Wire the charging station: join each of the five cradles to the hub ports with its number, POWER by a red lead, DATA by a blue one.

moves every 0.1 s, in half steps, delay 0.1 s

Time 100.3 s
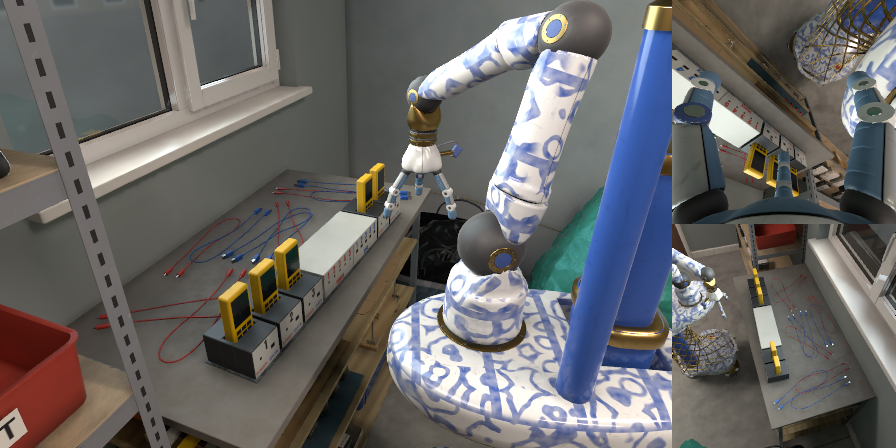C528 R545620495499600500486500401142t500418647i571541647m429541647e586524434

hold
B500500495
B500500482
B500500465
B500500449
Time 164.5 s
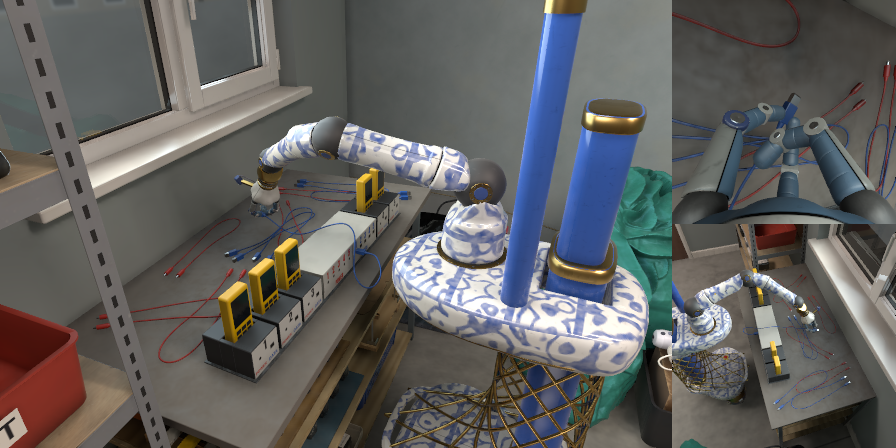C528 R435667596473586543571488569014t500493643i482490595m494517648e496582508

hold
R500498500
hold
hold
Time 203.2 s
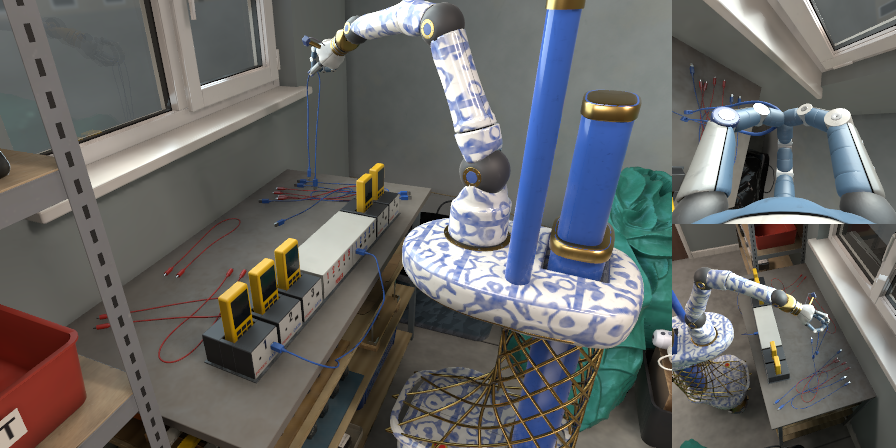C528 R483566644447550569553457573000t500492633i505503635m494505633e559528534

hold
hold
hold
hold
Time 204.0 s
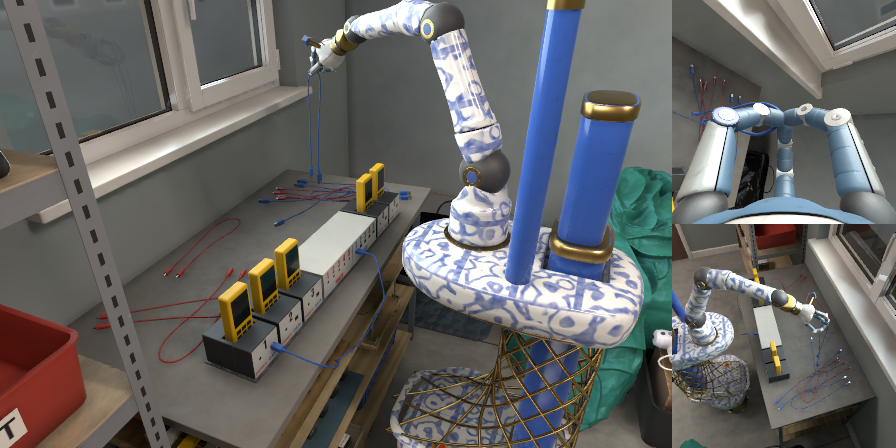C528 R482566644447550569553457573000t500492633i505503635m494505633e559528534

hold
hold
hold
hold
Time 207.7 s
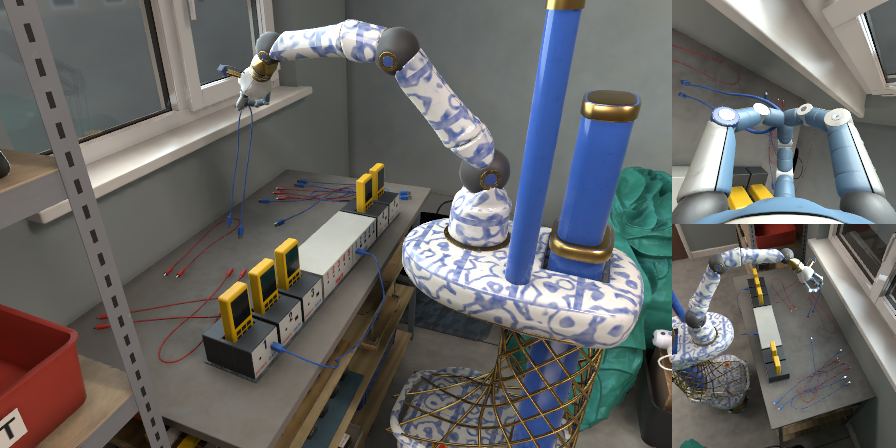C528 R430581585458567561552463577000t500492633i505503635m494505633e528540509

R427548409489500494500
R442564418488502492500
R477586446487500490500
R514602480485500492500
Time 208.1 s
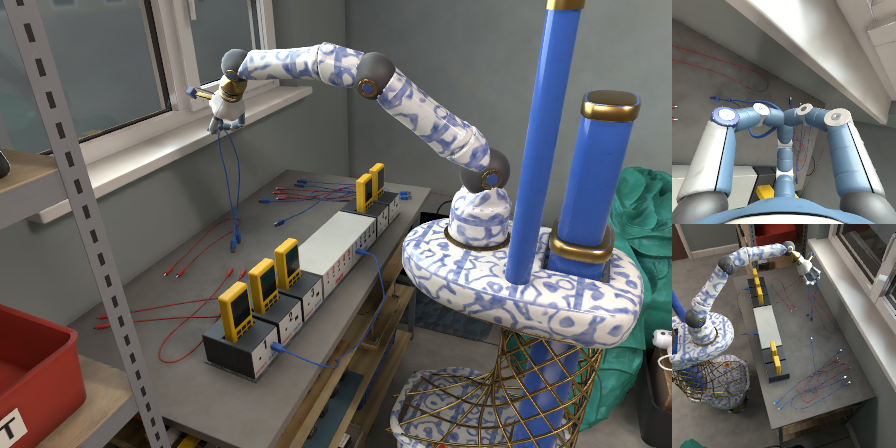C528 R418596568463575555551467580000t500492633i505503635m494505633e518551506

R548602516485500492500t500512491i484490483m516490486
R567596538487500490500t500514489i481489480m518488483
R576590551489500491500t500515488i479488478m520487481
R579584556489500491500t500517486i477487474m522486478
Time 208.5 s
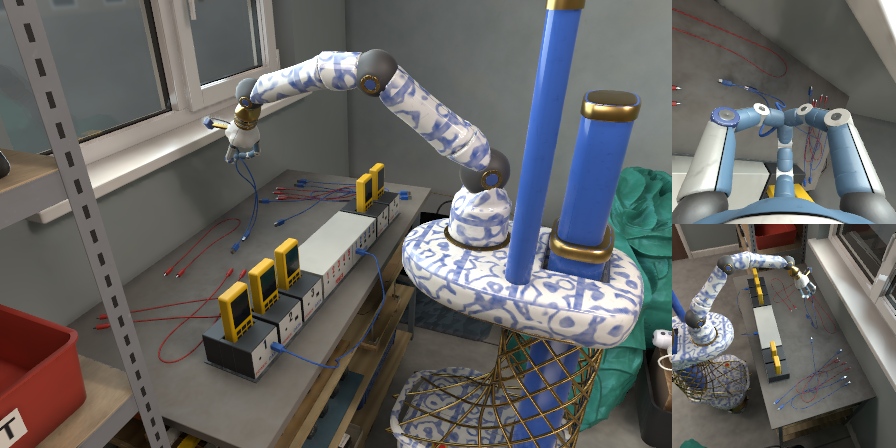C528 R431618574468582548549471582000t500493633i505503635m494505633e521547509

R581580557488500492500t500518484i476485471m524485475
R582578559488500492500t500519483i475485469m525484473
R582578559488500492500
R581576560489500494500t500518485i477486472m523485476
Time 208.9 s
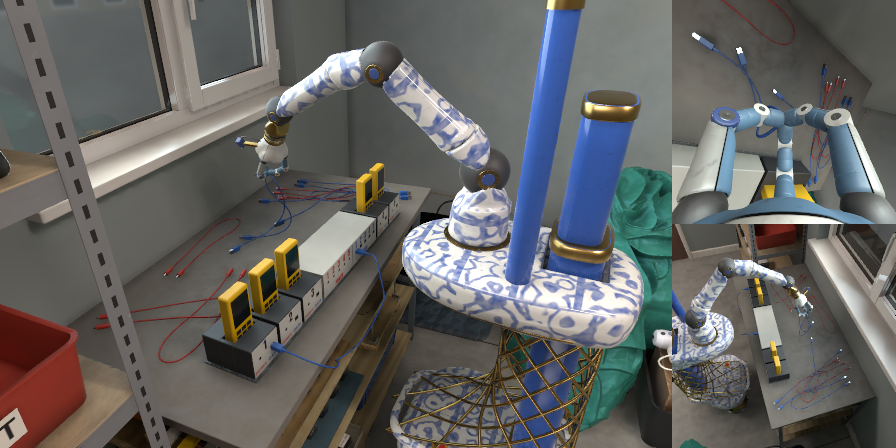C528 R449636587473587541547475585000t500493633i505503635m494505633e525545519

R582576562491500492500t500519483i475485469m525484473
R582576562491498492500t500516487i478487476m521486479
R582576562490498495500t500513490i482489481m517489484
R583576563490500495500t500510493i486491486m513491489
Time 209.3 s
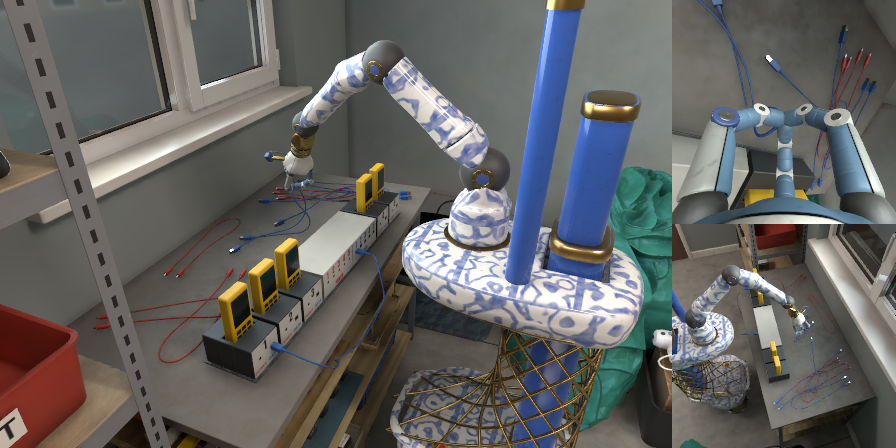C528 R467653600477591534545479587000t500493633i505503635m494505633e528547533

R583576563489500494500
R578572560490498495500
R567562550492498497500
R554548541495500497500
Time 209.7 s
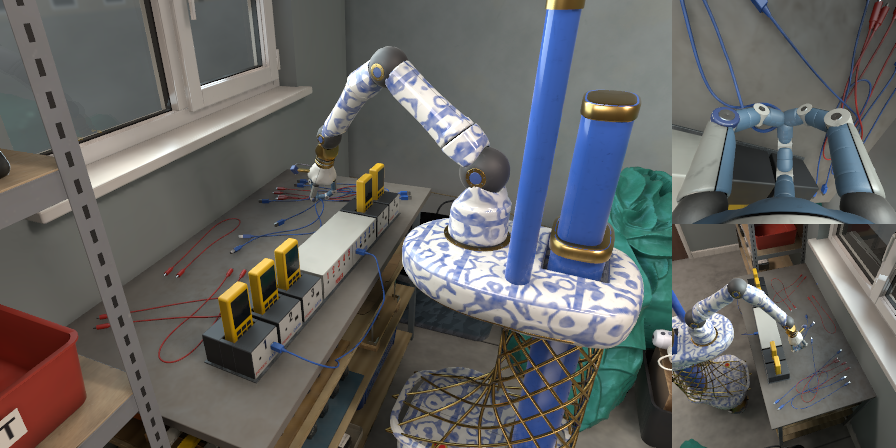C528 R484668612480594528544483588000t500493633i505503635m494505633e533553550

R539536530495500497500
R528524521
R518512511
hold
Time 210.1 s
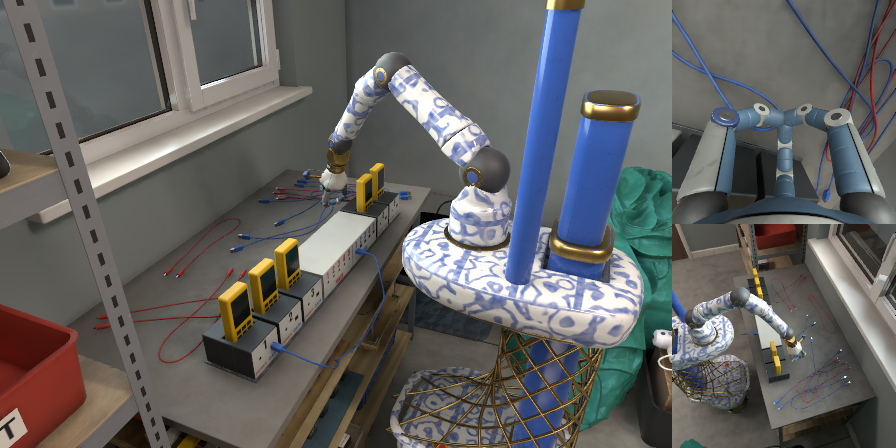C528 R491674617482595525543484589000t500493633i505503635m494505633e535557556

hold
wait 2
Rt500510493i487492489m512492490
Rt500501502i494496497m505496499
Rt500479514i518510513m482509515
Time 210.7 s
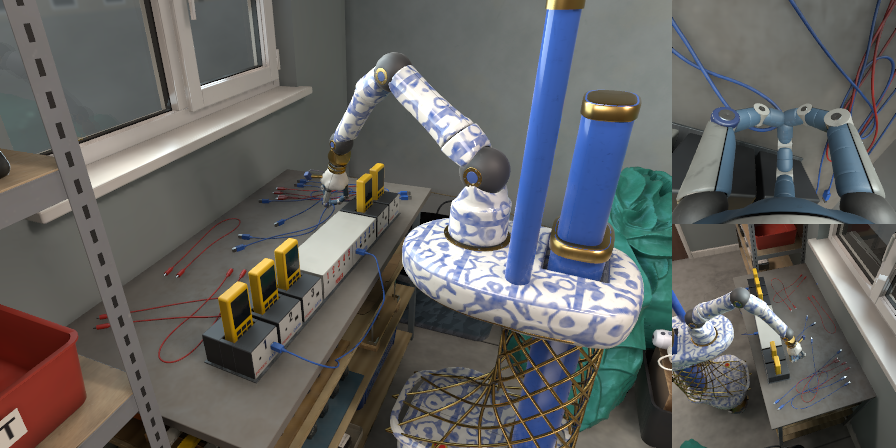C528 R491674617482595526543484589000t500492634i505503636m494505634e535557556

Rt500450518i544525516m455524518
Rt500436511i557534511m441533511
Ri544526501m457525501
Rt500472495i528517495m473516494
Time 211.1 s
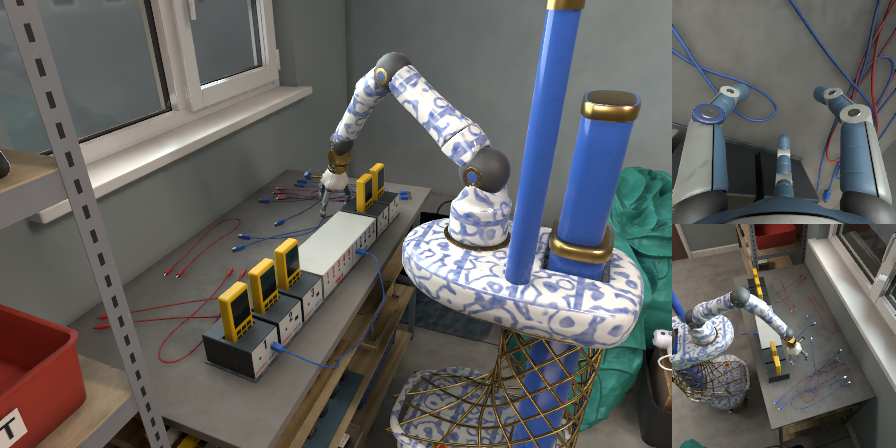C528 R491674617482595526543484589118t500431651i556532651m442534651e535557556

Rt500487496i515509495m487507495
Ri509505497m493504497
Rt500496499
hold
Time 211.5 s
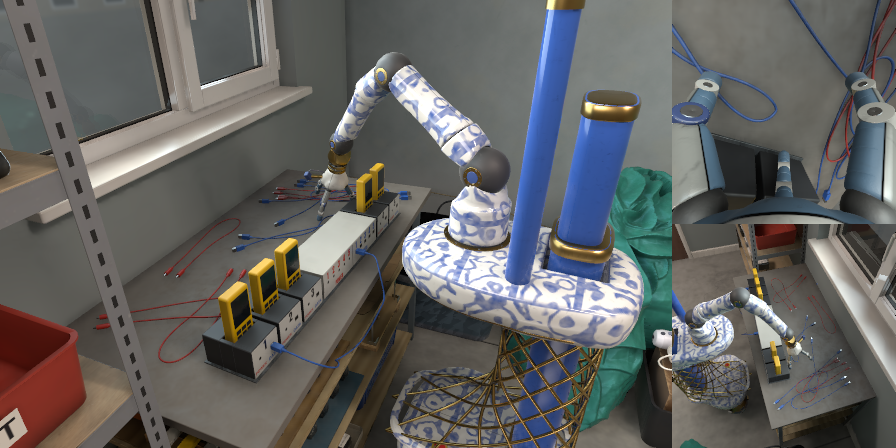C528 R491674617482595526543484589142t500418647i570541647m430540647e535557556

R500498500
R502484496t500501500
R506468492
R508458488
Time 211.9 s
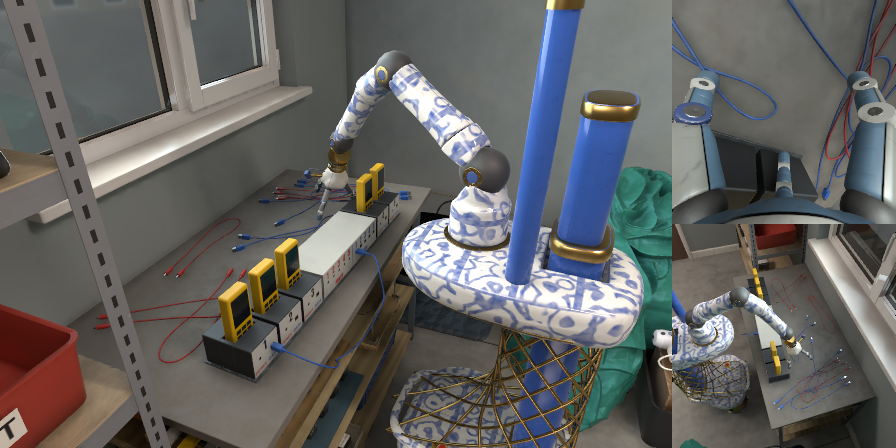C528 R491671616482595526543484589142t500418647i571541647m429541646e536554554

R508456488
R508462491499500498500
R508472493m496501499
R505486496m495501499
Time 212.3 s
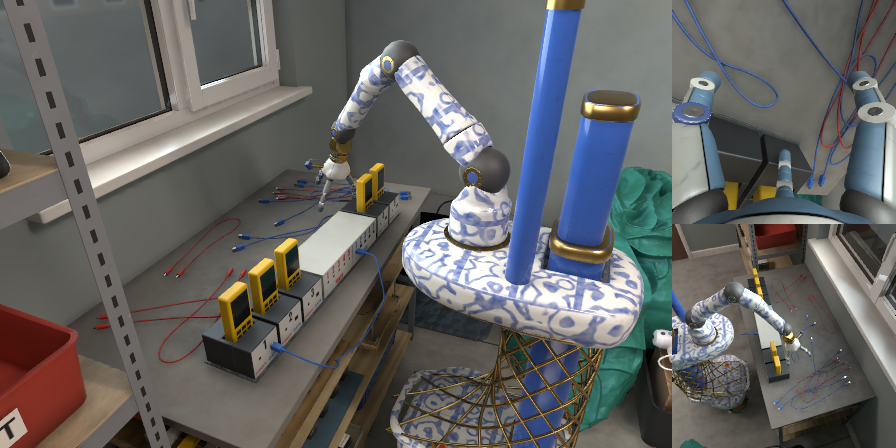C528 R492663614482595525543485589142t500418647i571541647m433540648e539548551

Rm494501498
hold
Rm493501497
Rt500504500i497498500m498499499
Rt500508502i489493503
Rt500509502i480488506
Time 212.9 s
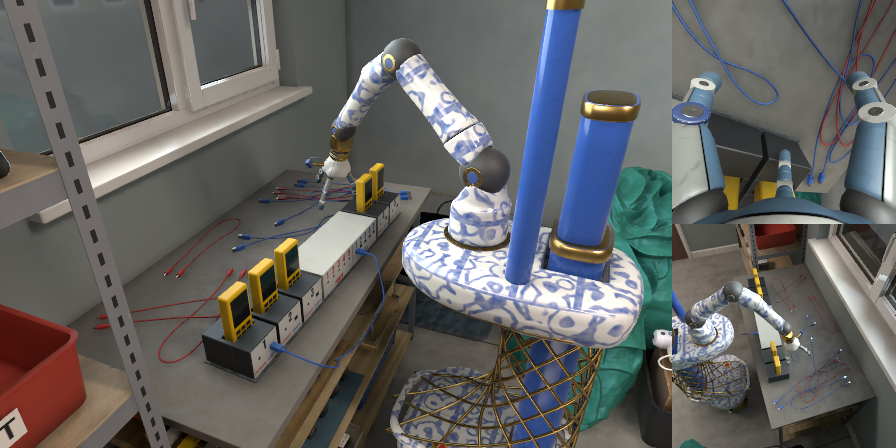C528 R493663614482595525543485589140t500422647i567539647m433540648e539548551

R500498500t500509502i480488505m498500499
Rt500507501i479488503
Rt500507501i479488501
Rt500507500i480488499m502498499
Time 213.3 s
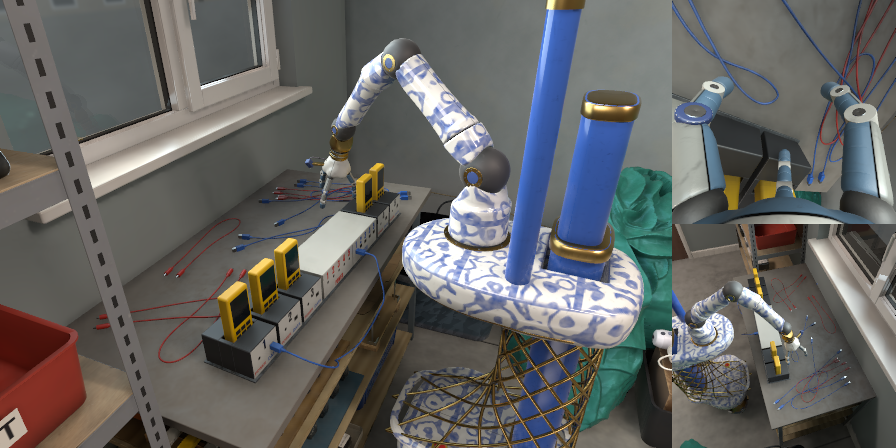C528 R493662614482595525543485589114t500432649i542524652m433540647e539548550

Rt500507500i480489497m509494502
Rt500507499i480489495
Rt500507499i481489494
Rt500508498i482489492
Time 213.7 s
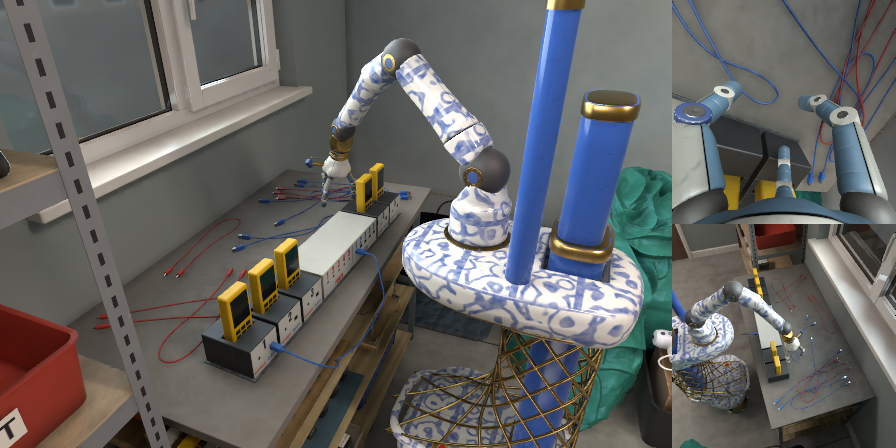C528 R493662614482595525543485589083t500442649i518510648m441534649e539548550

Rt500508498i482490491
Ri483490489
R497500497500498500500i484491488
R481502487500490503500i485491487
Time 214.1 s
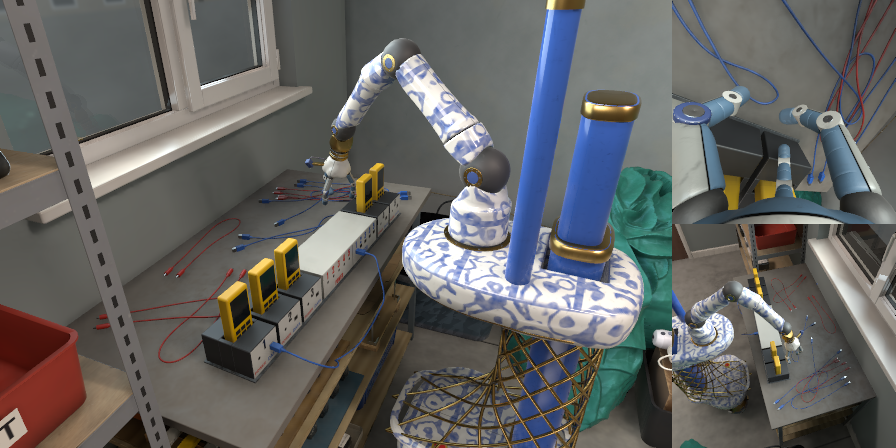C528 R493662614482595525543485589065t500449647i497498636m441534649e539548550

R461502476501482504500i486492486
R439504463501472507500i489494487
R421506452501462510500i493496489
R413506445499458511500i497498491e505516525
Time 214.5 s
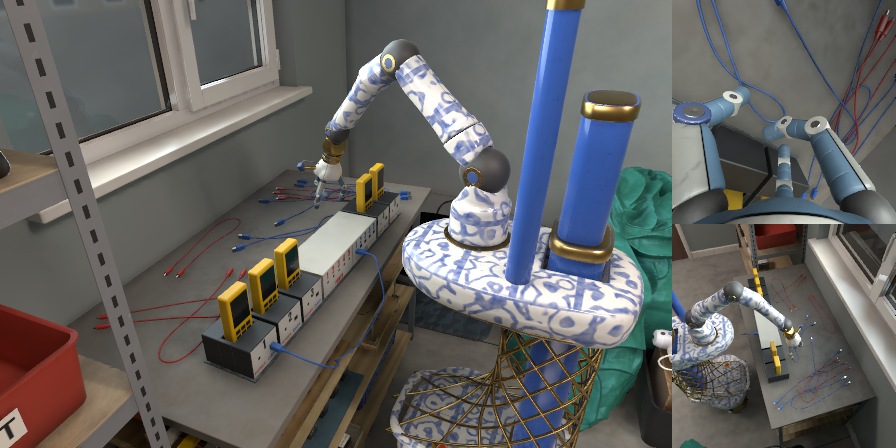C528 R480664606473594521524486596076t500450647i483490621m441534649e539549551

R408506442498456513500i498499493e504524529
R408506442496454511500i499499493
R405506442495454512500i499500493
R405508442495454512500i499500493
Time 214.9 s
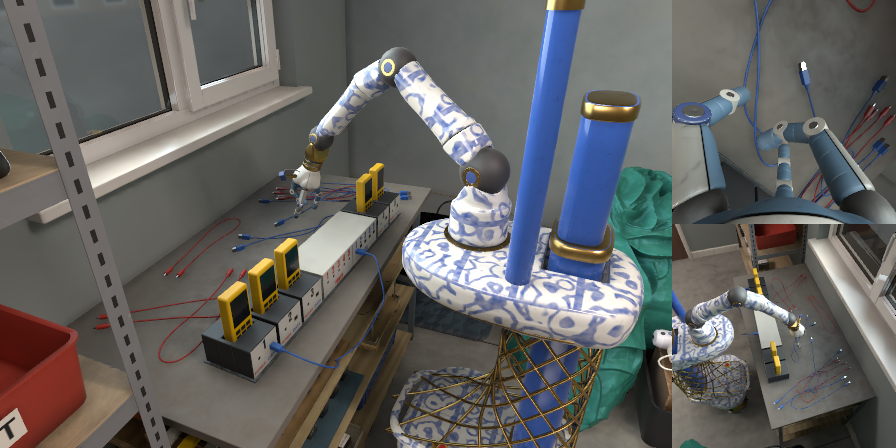C528 R459665593461592508492488599077t500450647i481489611m441534649e537556557

R406510443495454512500t500501500i500500493
R406510443494454511500t500503499i500500493
R408510445494456511500t500504499i501500493
R421508454492464509500t500504498i501500493
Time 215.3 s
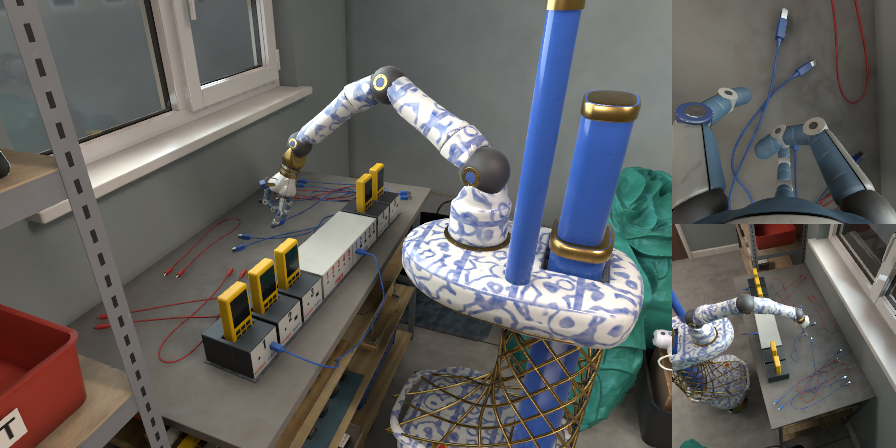C528 R438667580455589490460491591076t500452646i481489603m441534649e531569562

R439506463494470508500t500503498i501500493
R455506473495478507500t500503498
R469504482495484504500t500503498
R484502490t500503499
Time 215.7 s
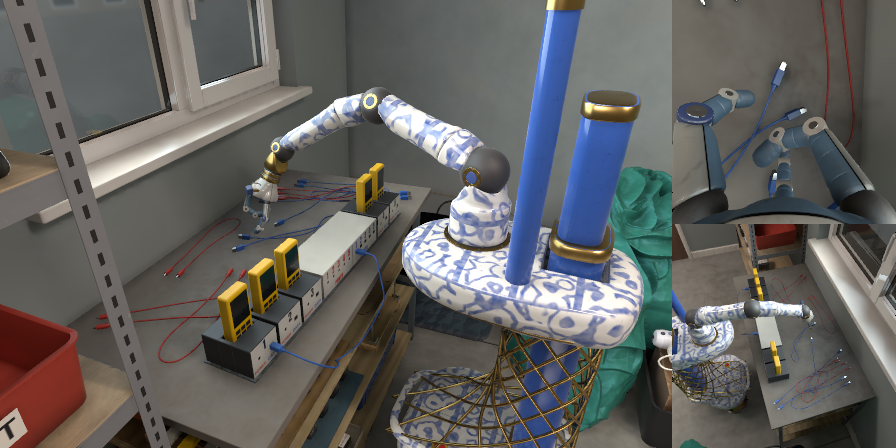C528 R428668574455587478444492583072t500456643i482489596m441534649e525581562

Rt500503498
R500500500501500502500t500503498
hold
Rt500502498
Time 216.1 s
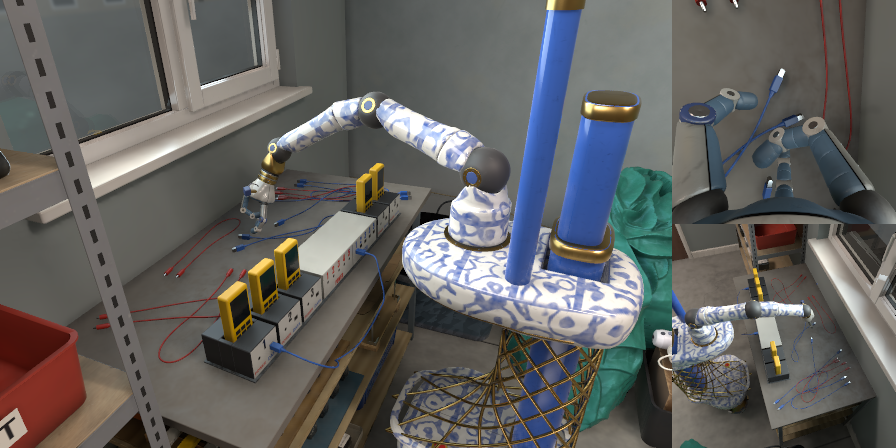C528 R427669573455586478444492582070t500460641i482489596m441534649e525581562

Rt500502498m502499498
Rt500502498m518489502
Rm520488501
Rm519489501
Rm517490499
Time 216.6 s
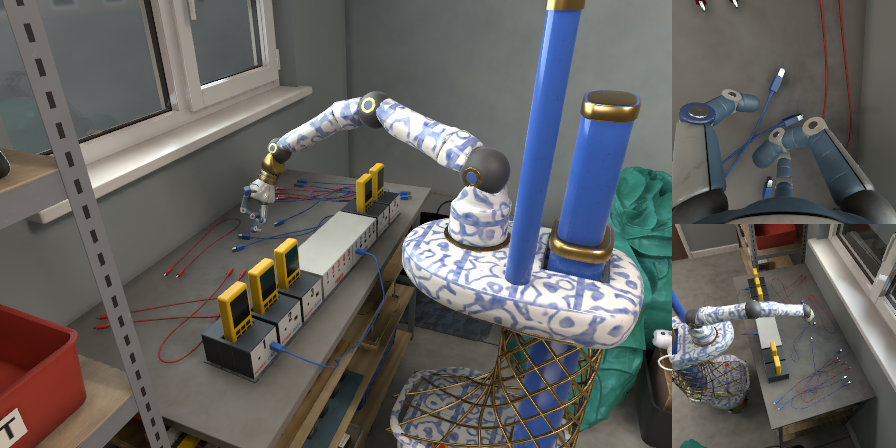C528 R427669573455586478444492582054t500462639i482489596m460523650e525581562

Rm515491499
Rm514492499
Rt500499501m513492499
Rm513492498
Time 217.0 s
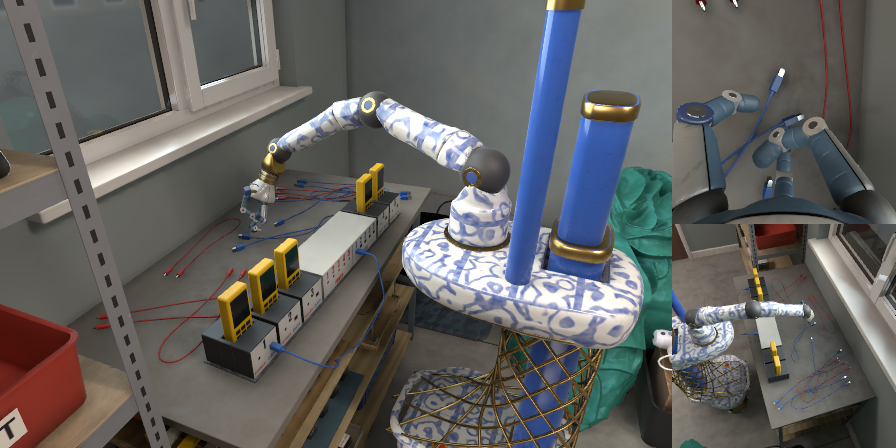C528 R427669573455586478444492582041t500462639i482489596m477513649e525581562

Rt500499501m514492497
Rt500499501m514492496
Rt500499501m512494496
Rt500499501
